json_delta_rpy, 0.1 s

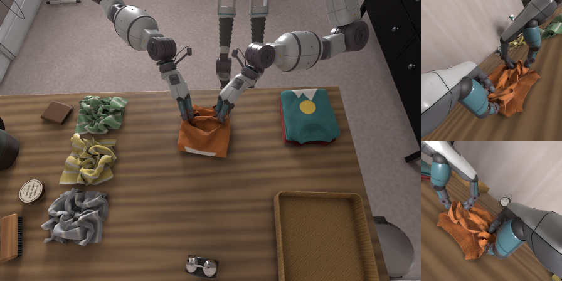R 646 -232 830, 31 12 -94, 88 33 33, 30, tips 22 33 153, 30 84 155, 6 83 155. L 651 -78 829, 28 -19 -94, -78 53 -33, 30, tips 21 -33 153, 29 -83 154, 6 -83 154. Base. Camera 1135 -60 1641, -41 -8 -91, -6 100 -6

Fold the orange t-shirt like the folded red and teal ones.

{"right": {"position": {"x": -2.2, "y": 0.6, "z": 1.0}, "grip": 0.25}, "left": {"position": {"x": -2.1, "y": 0.6, "z": 1.0}}}
